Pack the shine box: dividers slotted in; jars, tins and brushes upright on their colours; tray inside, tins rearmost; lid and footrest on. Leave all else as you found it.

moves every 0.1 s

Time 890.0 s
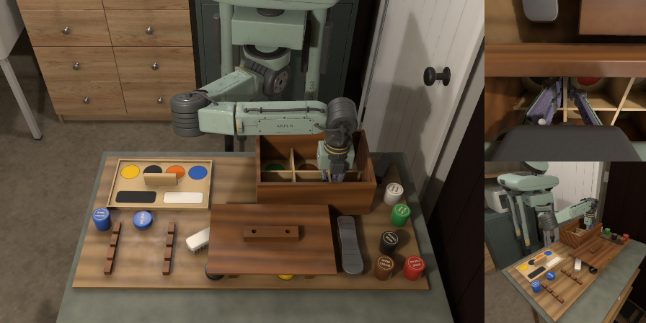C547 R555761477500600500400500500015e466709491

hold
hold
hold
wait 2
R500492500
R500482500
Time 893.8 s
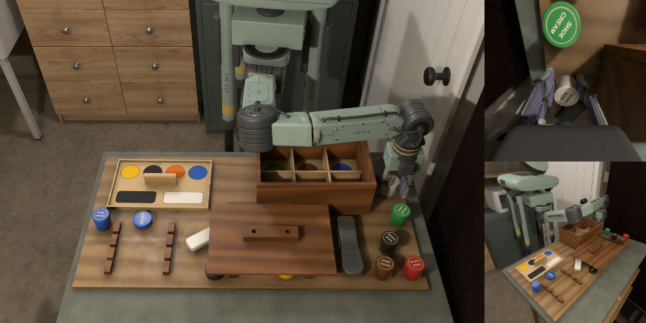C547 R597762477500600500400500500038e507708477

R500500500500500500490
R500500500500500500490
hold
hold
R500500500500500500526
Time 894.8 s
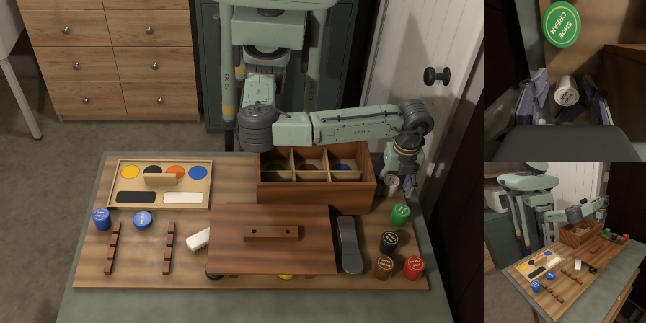C547 R597762477500600500400500500064e507708477

hold
hold
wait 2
R499500506
R499500512500500500460e499496501
R499499514500500500460e499494502
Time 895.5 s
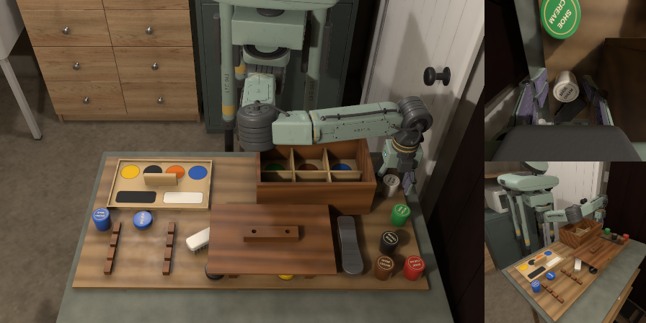C547 R597762480500600500400500500060e506707477

R498500512500500500460
R499500507500500500460
R500500502500500500460
R500500500500500500490
R500500500501500500490
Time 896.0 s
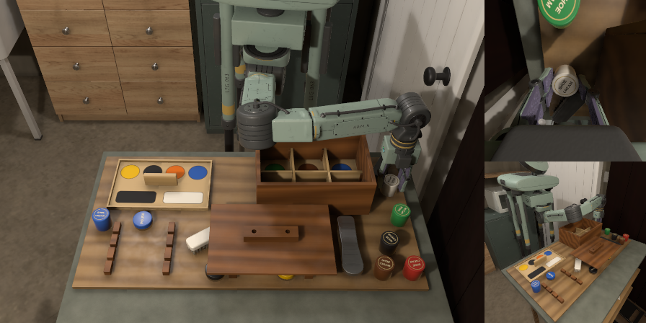C547 R596762483500600500400500500043e506706477

R500500500501500500490
R500500500500500500500
hold
hold
R500492500
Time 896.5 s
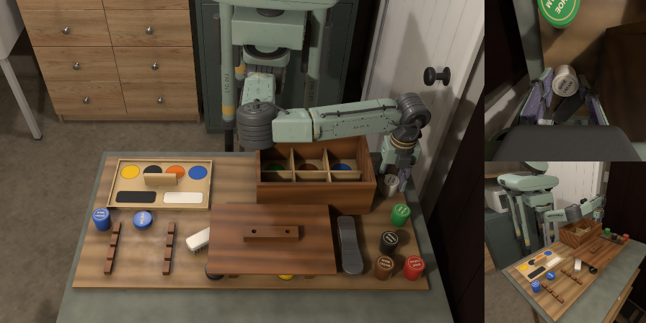C547 R596762483500600500400500500042e506707477

R500481500
R500465500
R500453500e503478508
R498447500e503474510
R494446500e500476510
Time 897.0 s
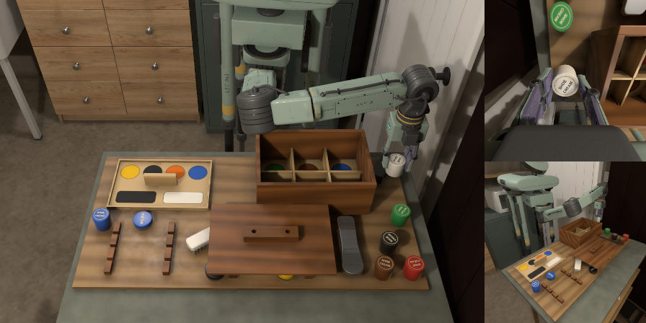C547 R596739483500600500400500500042e507698481

R480455498e487482510
R465466496
R453480495
R447492495
R443499495e449509511
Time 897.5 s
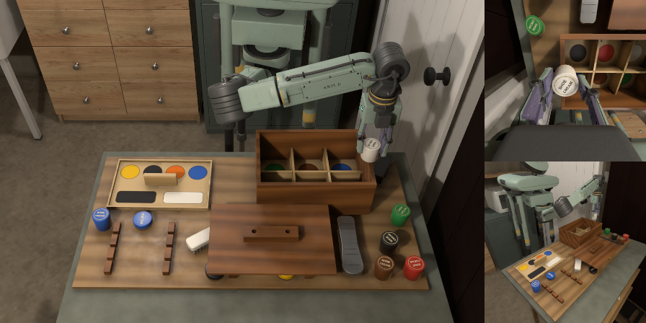C547 R574727481501600500400501500042e491694485

R442502495e449511514
R442504495e451515515
R444505494e453514519
R443507494e451505529
R444510495e452504534
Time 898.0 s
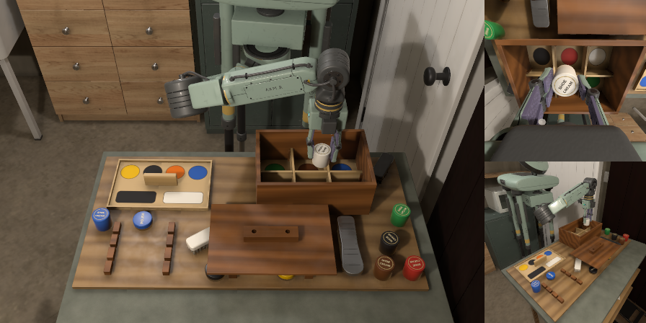C547 R543729478500600500400500500042e464700496

R445514495e454503539
R448519495e460508537
R458525496e468505535
R470529497e477506527
R484525498e487507514
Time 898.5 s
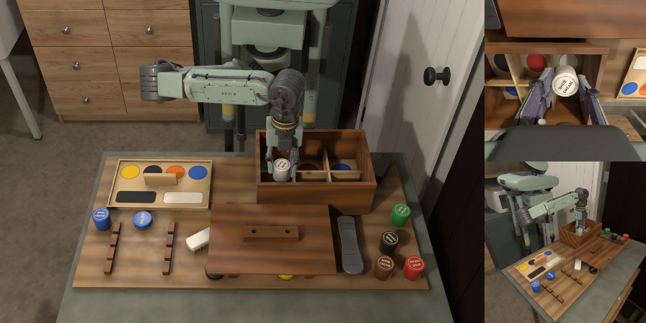C547 R521742476500600500400500500042e444703515

R494518500
R499509500
hold
hold
hold
R500505500
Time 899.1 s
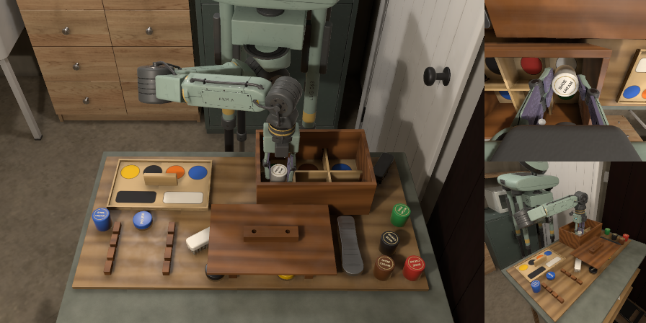C547 R520745476500600500400500500042e442706516

R500512499
R500520499
R500525500
R500524500
R500520500
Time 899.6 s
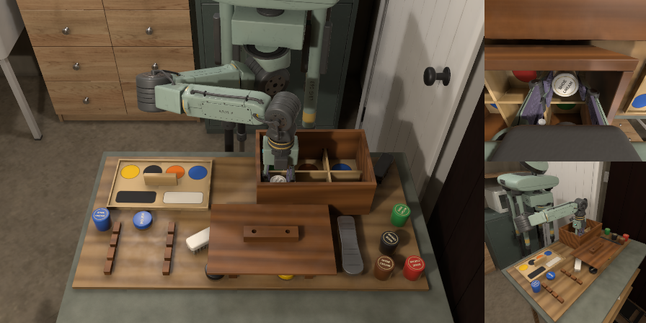C547 R520757476500600500400500500042e441711515

R500514501
R499508500
R500503500
hold
hold
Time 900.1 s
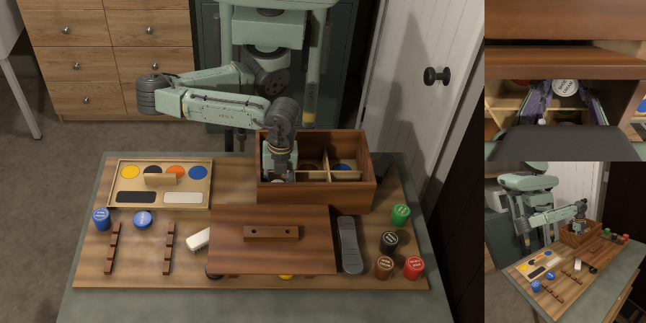C547 R520760476500600500400500500042e440713515

R500501500500500500510
R500501500500500500507
hold
hold
hold
hold
